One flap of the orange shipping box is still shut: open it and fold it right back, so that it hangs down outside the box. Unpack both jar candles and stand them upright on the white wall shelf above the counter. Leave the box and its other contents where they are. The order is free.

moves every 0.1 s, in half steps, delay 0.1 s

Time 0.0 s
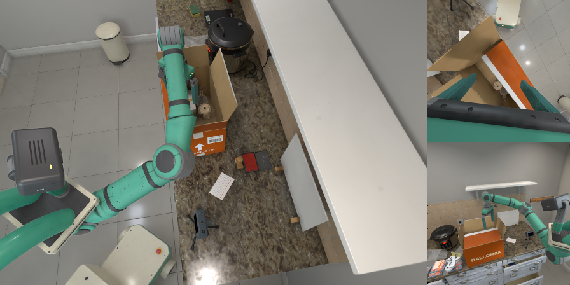C563 R467709414500600500416500554128e471675325

hold
R502502506500504500500
R504506515500512500500
R508512522500522500500
R511516530500532500500
R513518536500536500500
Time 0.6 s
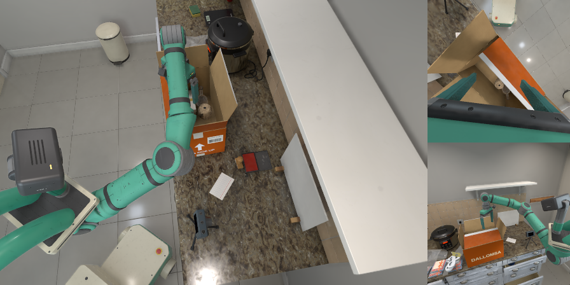C563 R468711417500600500423500564128e470675327

R513520538500536500500
R512520537500536500500e488500530
R512520537502536499500
R512520537502536499500
R512524537500536500500
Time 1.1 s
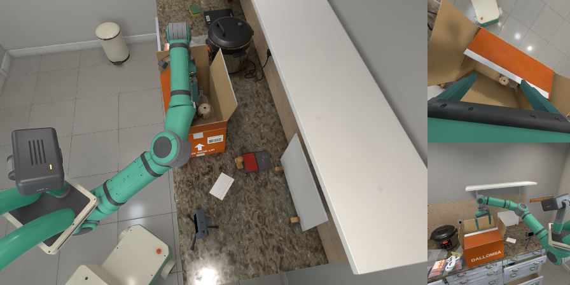C563 R472716428500600500450500586128e467676335

R509524537500536500500
R509522534502534499500
R508518527502526499500
R504514517499516498500
R502508509500510500500e495496507
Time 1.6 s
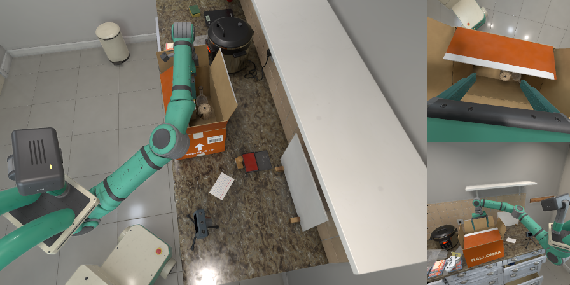C563 R474722436500600500477500597128e465679344

hold
R500498500502500499500
hold
hold
hold
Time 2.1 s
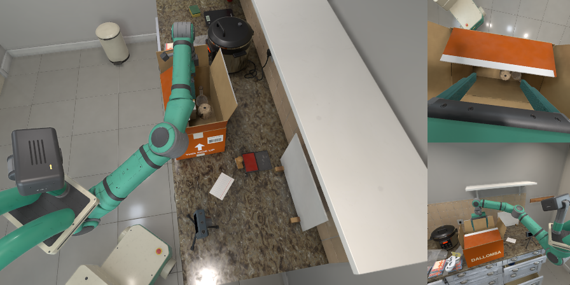C563 R474723437500600500480500598128e464679345

R500524500
R500550500
R497570500
R494576499e521532488
R492556499e514520492
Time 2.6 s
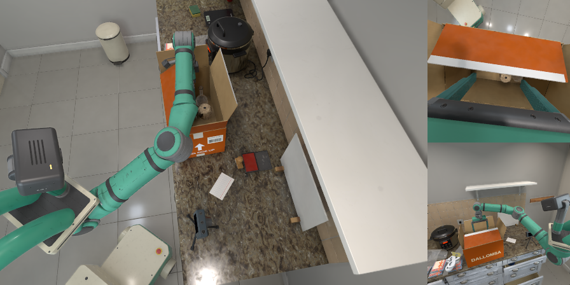C563 R473734437500600500480500598128e468683343

R486522498
R476484496
R469460494
R463448492
R458450493
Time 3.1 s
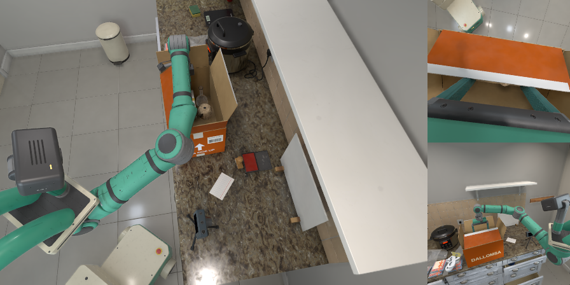C563 R468734436500600500480500598128e469684341

R451454490e485468497
R448460490e483468495
R439468488e488472494
R430476487e496494501
R421488484e504510505
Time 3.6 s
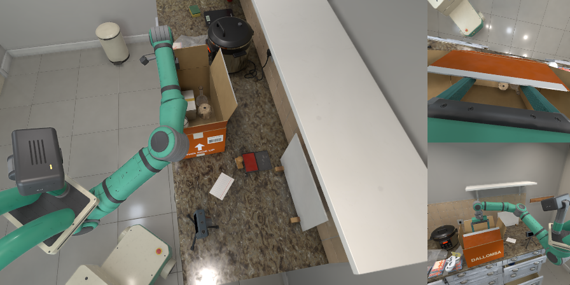C563 R453723433501600500480500598128e465676340

R418500484
R415508484
R416520485
R423534484
R430548487
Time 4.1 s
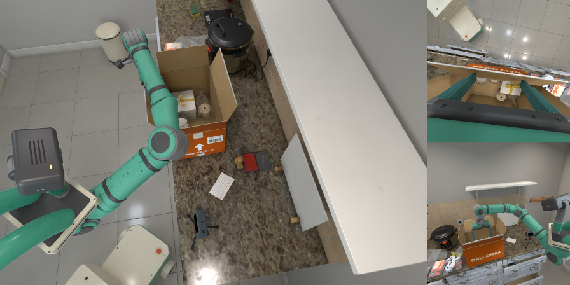C563 R430725428501600500480500598128e465676341

R442562488499500498500e512538518
R455570492501500494500e512544521
R473578496502500490500
R488582497505500483500
R506584501504500476500
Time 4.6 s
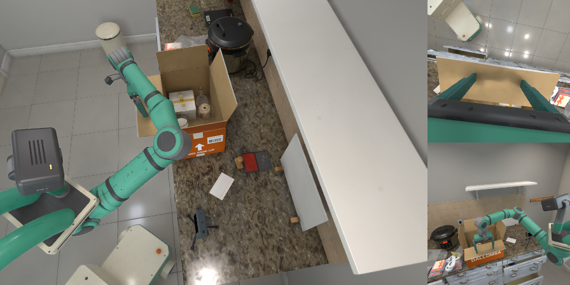C563 R418744426507600502480500598128e467684345

R521582504504500473500e494504515
R535570508506500475500
R542554507506500475500e502520512
R535538505503500482500e507534512
R522522505502500490500e509530508
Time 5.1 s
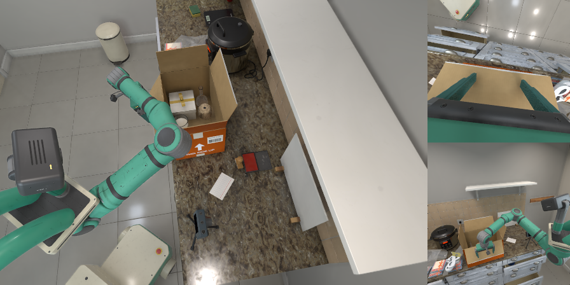C563 R426763427530595506480500598128e466687349

R512508503501500494500e504516505
hold
R500500500
hold
R498496501500498500460
R492478499498498501460
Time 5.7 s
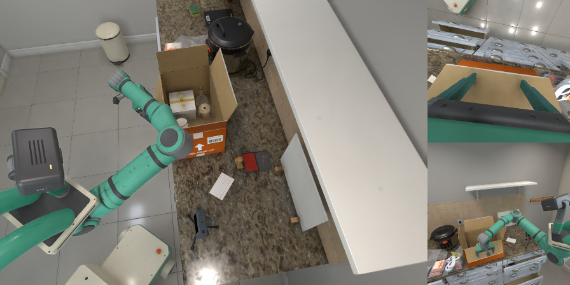C563 R428764428534594507480500598128e467692350

R486456496498496504460
R495438497498486510460
R510430500497476515460e514484463
R521432501495472519485e518492462
R525438503493470521500e519504469
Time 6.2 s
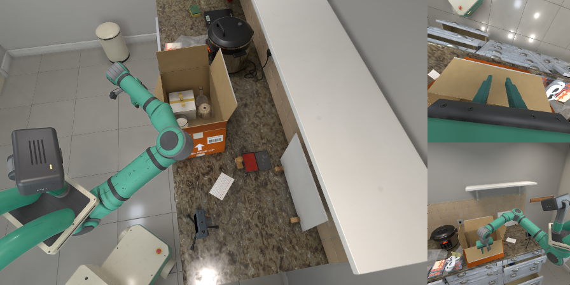C563 R427752427526596508470500595039e468688345

R532450502491470520500e517512479
R538462500489470519500
R544476503488470517500
R548486502487470516500
R551498503487470516500
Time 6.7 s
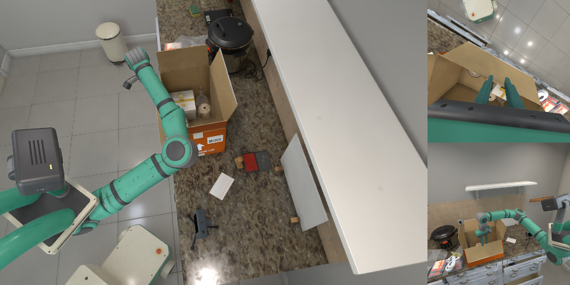C563 R437739428506600504444500583034e473692340

R550504501487468516500e502520512
R550514501486468514500e494500512
R547520501484470513500e490492516
R546526499483470511500e486492521
R543534496483468511500e486502527
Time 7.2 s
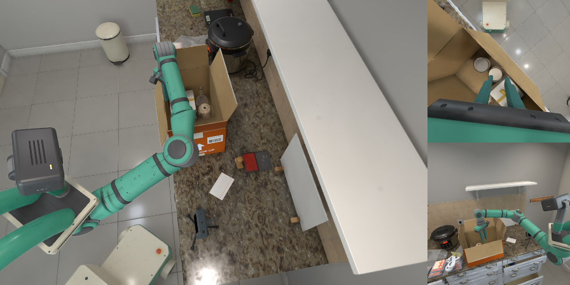C563 R450741428492599490422500563034e472695343

R543538496485468510500e485510532
R542542497483468508500e482506535
R536540497484472505500e480506536
R530534496487476503500e484508531
R519522498493484501500e491504517
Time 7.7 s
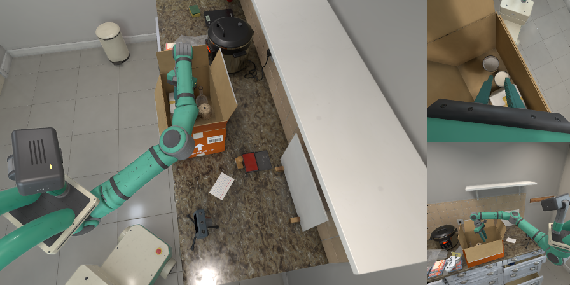C563 R461752427488595471407500538034e468697352

R507508499497494500500e497498505
hold
hold
hold
R498504501
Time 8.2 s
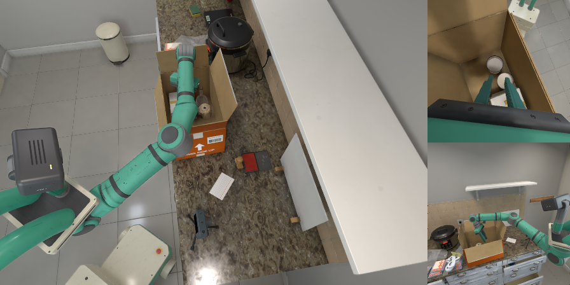C563 R464755427489594467405500531034e466697354

R497514503e497494503
R494530505500498500500e493486503
R492544506e490480503
R494554505501498502500e488478504
R498556501e488476504
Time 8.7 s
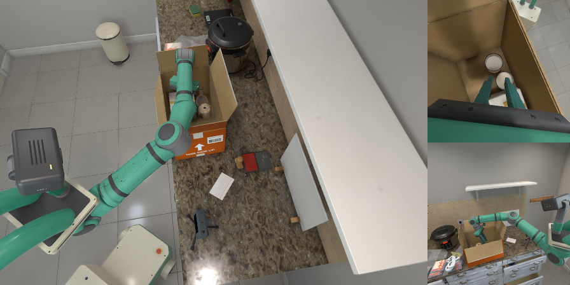C563 R462762428490594467405500530034e465695355

R503552497e488476504
R508544494500502500500e491480502
R508532494e493484501
R506518498502502499500e496490498
hold
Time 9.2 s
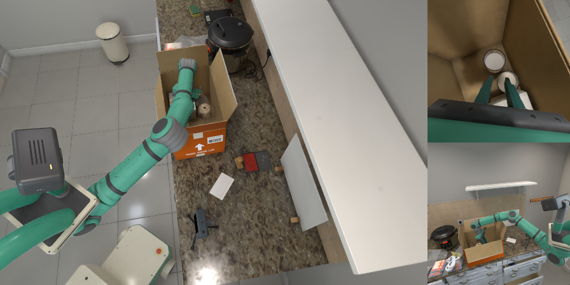C563 R464774427489594467405500531034e462689356

hold
hold
R500500500
R500512500e500500503
R498538501e495502509
R497560500e490504516
